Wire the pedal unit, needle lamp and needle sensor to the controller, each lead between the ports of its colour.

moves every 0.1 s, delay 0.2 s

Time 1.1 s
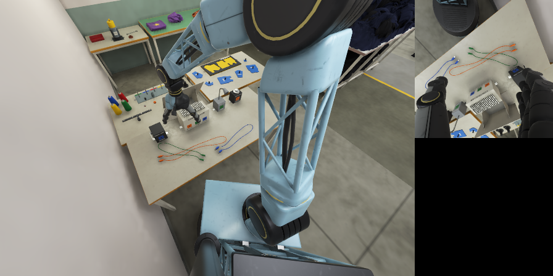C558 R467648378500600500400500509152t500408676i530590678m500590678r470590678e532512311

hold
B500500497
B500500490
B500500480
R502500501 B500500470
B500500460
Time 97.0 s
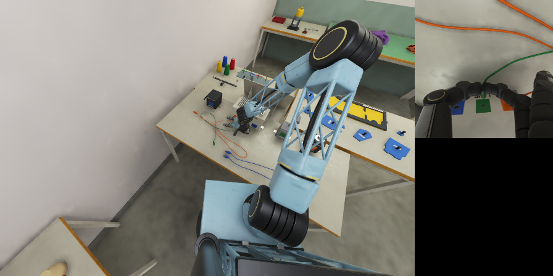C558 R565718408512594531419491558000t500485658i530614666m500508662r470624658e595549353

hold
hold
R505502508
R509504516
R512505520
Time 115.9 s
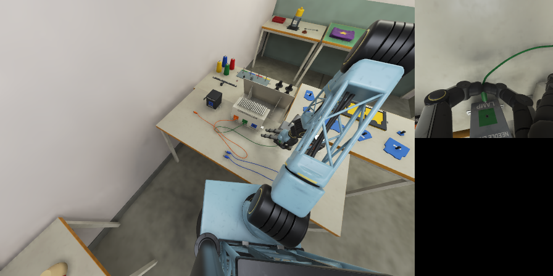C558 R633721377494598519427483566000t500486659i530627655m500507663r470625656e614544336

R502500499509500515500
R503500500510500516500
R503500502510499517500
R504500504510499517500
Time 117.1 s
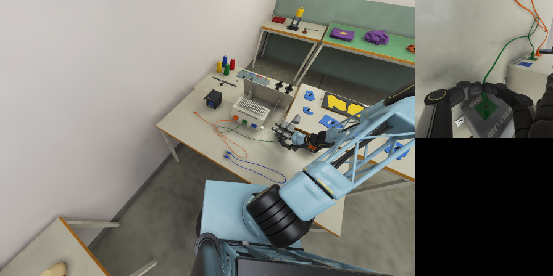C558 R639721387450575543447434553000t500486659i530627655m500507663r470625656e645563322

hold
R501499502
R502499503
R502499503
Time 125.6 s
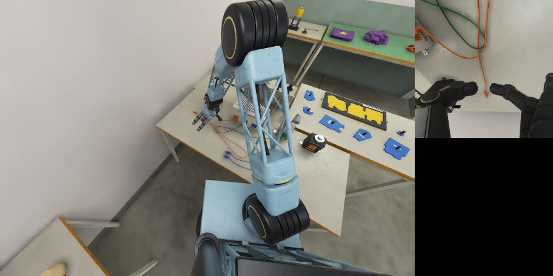C558 R505700425494594533423516439023t500476657i530625657m500522660r470624657e527536344

R463507540510488496500
R464509541509490497500
R467511541508493498500
R472512538505496499500
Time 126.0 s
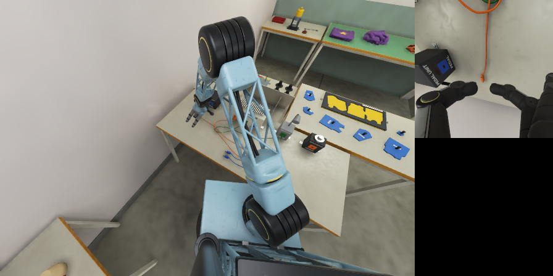C558 R488702442491589544437529428023t500476657i530625657m500522660r470624657e513545347

R478511533503499500500
R489507521
hold
hold
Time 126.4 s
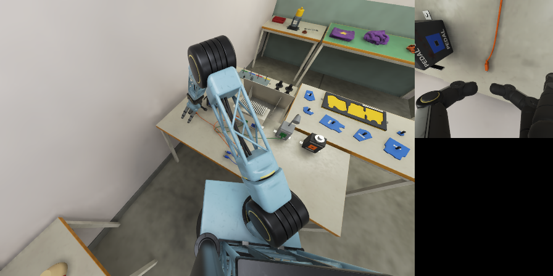C558 R476707457490587549442534426023t500476657i530625657m500522660r470624657e505557352

hold
hold
R501500501
R502500501
R502500501
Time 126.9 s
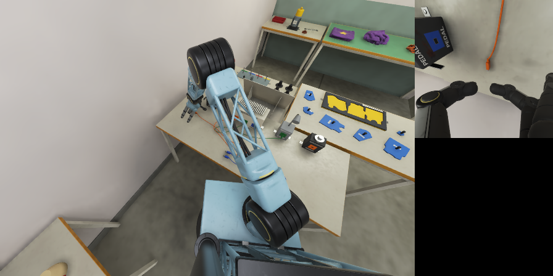C558 R476707457490587549441535427023t500476657i530625657m500522660r470624657e504558353

hold
hold
Rt500497506i500497502m500491503r500496503
Rt500493510i500484512m500489503r500483513
Ri500476517m500489503r500476516
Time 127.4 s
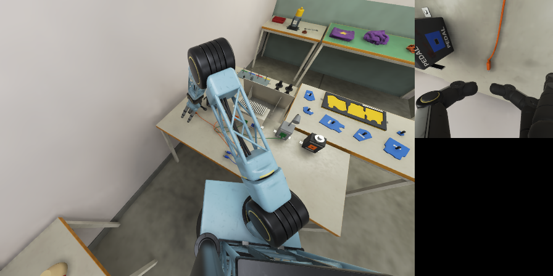C558 R476707458490586549441535427023t500476657i530625657m500522660r470624657e504559353

Rt500495506i500478514m500489502r500477515
Rt500497504i500475513m500489502r500475513
Ri500474511m500489501r500474511
Ri500473509m500489501r500473509
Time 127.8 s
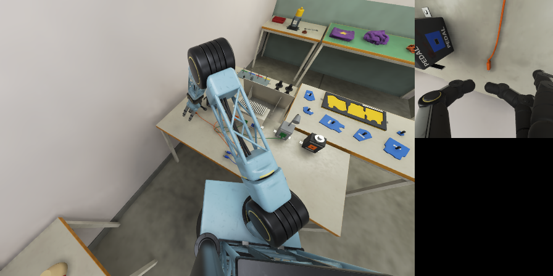C558 R476707458490586549441535427017t500469667i530601673m500509664r470601673e504559353

Ri500473507m500491500r500473507
Ri500472505r500472505
Ri500472503r500472503
Rt500497502i500472501r500472501
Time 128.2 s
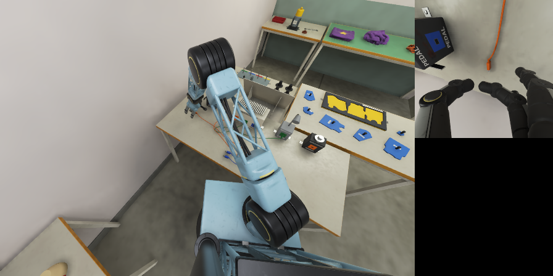C558 R476707458490586549441535427006t500467670i530569684m500497666r470569685e504559353

Rt500491505i500472499m500499500r500472499
Rt500491505i500473497r500473497
Ri500473495r500473495
Ri500474493r500474493
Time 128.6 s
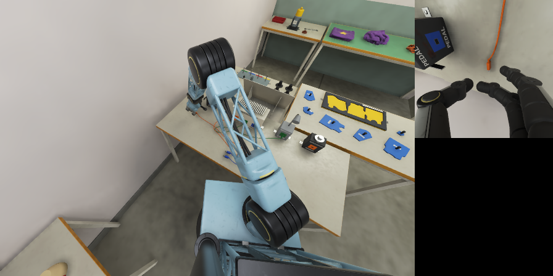C558 R476707458490586549441535427010t500462674i530535686m500495665r470534686e504559353

R499499499i500475491r500475491
Ri500482492r500481491
Ri500487492r500486492
Ri500492493r500491493
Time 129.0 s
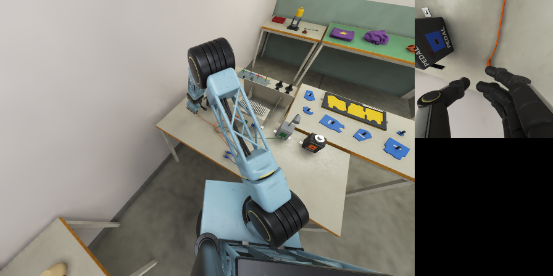C558 R476707458490586549441535427014t500457676i530507679m500494665r470507679e504558353

Ri500494493r500493493
Ri500495494r500497495
Ri500495493r500495493
Ri500495493r500495493
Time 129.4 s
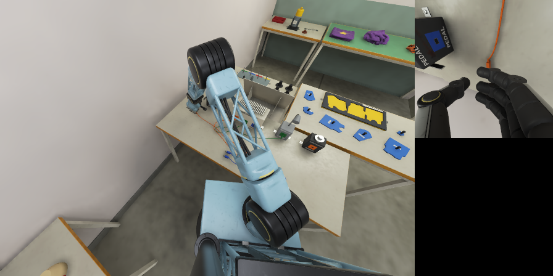C558 R476707458490586549441535427014t500457676i530493669m500494665r470492670e504558353

Ri500495493r500495492
Ri500496492r500495492
Ri500496492r500496492
Ri500497492r500496492
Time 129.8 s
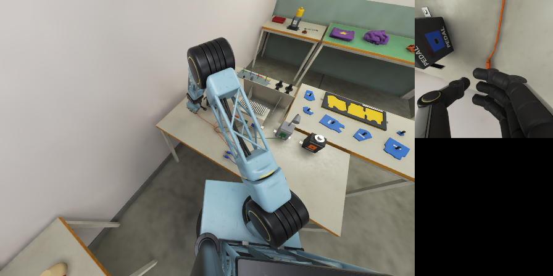C558 R476707458490586549441535427014t500457676i530487661m500494665r470486661e504558353

Ri500497492r500497492
Rr500497492
Rr500498492
Rr500498492
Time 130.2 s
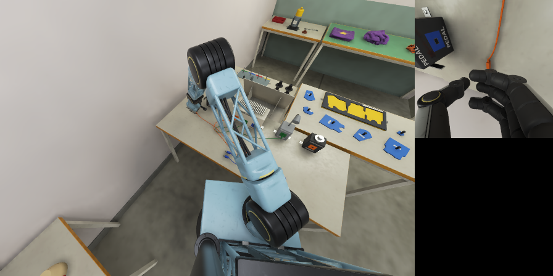C558 R476707458490586549441535427014t500457676i530483651m500494665r470481651e504558353

Rr500499493
Rr500499495
hold
hold
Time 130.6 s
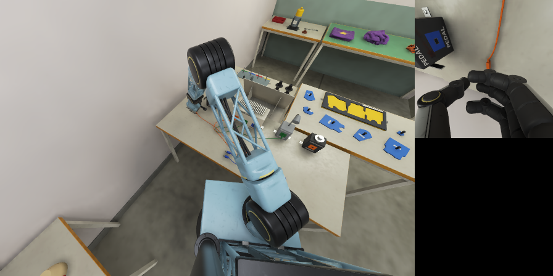C558 R476707458490586549441535427014t500457676i530482648m500494665r470478641e504558353

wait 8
R501517500
R501534499
R501545499
R501544499
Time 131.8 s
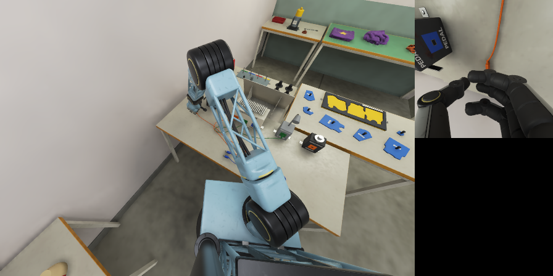C558 R476712458490587549441535427014t500457676i530482648m500494665r470478639e503560354

R501536498
R500525499
R500512499
hold
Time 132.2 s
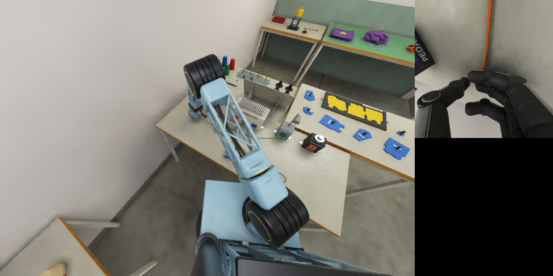C558 R477728457490587549441535427014t500457676i530482648m500494665r470478639e499573359

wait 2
R500500500i500501501
hold
Ri500502502
hold
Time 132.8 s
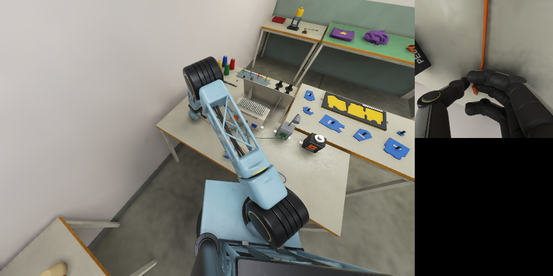C558 R476730457490587549441535427014t500457676i530481647m500494665r470478639e498575360

Ri500503502
Ri500503502
Rt500512500
Rt500518501i500502502
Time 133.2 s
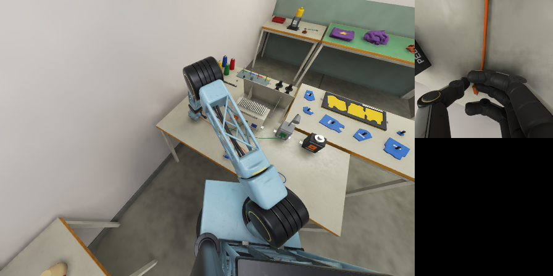C558 R476730457490587549441535427014t500457676i530482647m500494665r470478639e498575360

Rt500518501i500501502
Rt500518500
Rt500519499i500499500m500499499
Rt500521497i500499498m500497498
